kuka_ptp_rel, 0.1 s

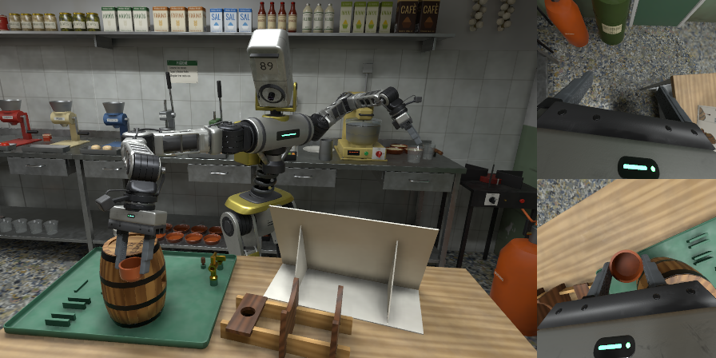R joints 85 101 -84 86 -103 78 45, 321 -670 1012, 17 -28 -94, -85 -52 0, 51. L joints 46 111 -27 123 -96 74 52, 375 473 1167, 55 29 -78, 46 -89 0, 110. Torso joints 444. Base. Camera 987 -884 1403, -71 64 -29, 67 75 2

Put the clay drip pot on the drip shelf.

R: PTP_REL {A1 -0.93, A2 -2.29, A3 -0.55, A4 0.64, A5 -0.65, A6 -0.89, A7 3.18}
R: GRIP(40.9)
L: PTP_REL {A1 0.06, A2 0.06, A3 -0.04, A4 0.04, A5 0.04, A6 -0.03, A7 0.00}
